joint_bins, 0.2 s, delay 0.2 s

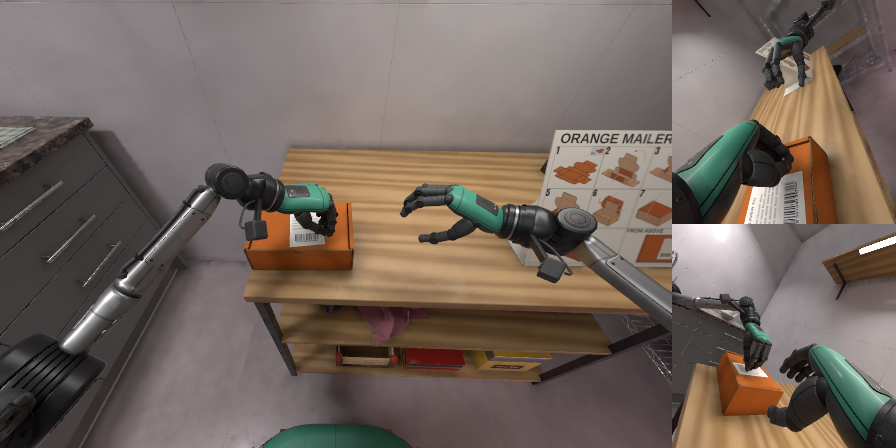R joints 13 58 -16 108 135 -42 -71, 473 -155 934, 22 70 -69, 40 58 71, 50, tips 15 14 124, 21 79 125, 4 79 125, -12 80 121, -27 82 109. L joints 39 29 -33 105 68 -67 -29, 499 23 887, 9 -23 -97, -35 91 -25, 0, tips 15 -47 122, 22 -54 126, 4 -49 125, -13 -48 121, -27 -51 109. Torso joints 235. Base. Head 0 39. Camera 143 0 1286, 68 0 -73, 0 -100 0

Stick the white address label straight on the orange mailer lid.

128 128 128 127 128 128 128 132 128 128 128 128 128 128 128 128 128 128 128 128 128 128 128 121 136 134 133 127 132 132 0 128 128 128 128 128 128 128 128 128 128 128 128 128 128 128 128 128 128 128 128 128
